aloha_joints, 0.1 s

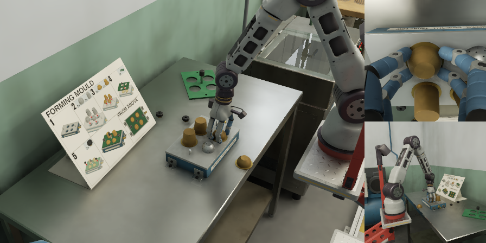R joints -24 24 127 -1 26 -64, 671 177 65, 4 1 -100, 0 100 1, 37, tips 19 -26 146, 18 27 146, -18 26 147, -18 -28 147. Torso joints 430. Base. Camera 189 1232 981, 42 -69 -60, -85 -52 0
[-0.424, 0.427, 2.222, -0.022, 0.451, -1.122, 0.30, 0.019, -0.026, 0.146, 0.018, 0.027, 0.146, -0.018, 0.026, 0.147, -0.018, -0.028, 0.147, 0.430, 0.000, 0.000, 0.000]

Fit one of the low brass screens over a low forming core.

[-0.425, 0.427, 2.224, -0.026, 0.447, -1.117, 0.18, 0.019, -0.027, 0.146, 0.018, 0.025, 0.145, -0.018, 0.025, 0.146, -0.018, -0.025, 0.146, 0.430, 0.000, 0.000, 0.000]
